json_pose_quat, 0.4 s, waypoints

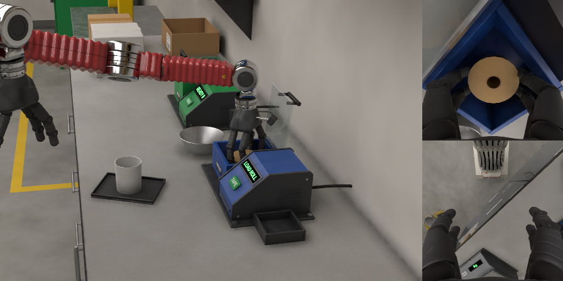R 399 9 318, 0 0 -100, 0 100 0, 126, tips 18 -74 147, 18 74 147, -18 74 147, -18 -74 147. L 517 696 66, 7 0 -100, 0 -100 0, 77, tips 19 48 147, 18 -45 147, -18 -44 147, -18 48 147. Camera 1239 -686 808, -47 78 -41, 85 53 2
{"right": {"position": [0.399, 0.009, 0.318], "rotation": [0.001, 0.000, -1.000, 0.000], "gripper": 0.126, "thumb": [0.018, -0.074, 0.147], "index": [0.018, 0.074, 0.147], "middle": [-0.018, 0.074, 0.147], "ring": [-0.018, -0.074, 0.147]}, "left": {"position": [0.517, 0.696, 0.066], "rotation": [0.001, 0.999, 0.002, 0.035], "gripper": 0.077, "thumb": [0.019, 0.048, 0.147], "index": [0.018, -0.045, 0.147], "middle": [-0.018, -0.044, 0.147], "ring": [-0.018, 0.048, 0.147]}}

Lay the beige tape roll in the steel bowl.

{"left": {"position": [0.517, 0.696, 0.126], "rotation": [0.002, 0.999, 0.000, 0.036], "gripper": 0.062, "thumb": [0.019, 0.037, 0.147], "index": [0.018, -0.029, 0.145], "middle": [-0.018, -0.027, 0.145], "ring": [-0.018, 0.029, 0.146]}}
